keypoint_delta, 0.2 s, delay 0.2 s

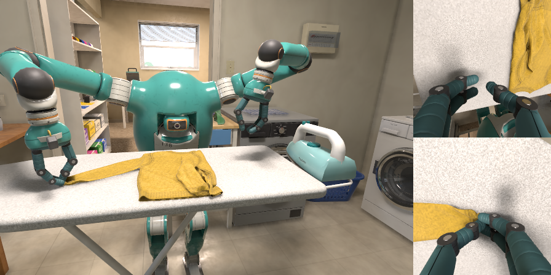R -364 269 532, 6 100 5, -74 8 -67, 0, tips 0 -2 145, 12 2 146, -12 3 147. L 133 170 718, -24 97 -4, -96 -24 -15, 12, tips 0 15 145, 12 -14 146, -12 -14 146. Camera 1165, 1 28 96, 100 -2 0

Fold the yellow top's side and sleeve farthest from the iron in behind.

R506493501497501499497500499t500526483i500481488m500479488 L500500500495499499504501500t500501500i500500500m500500500
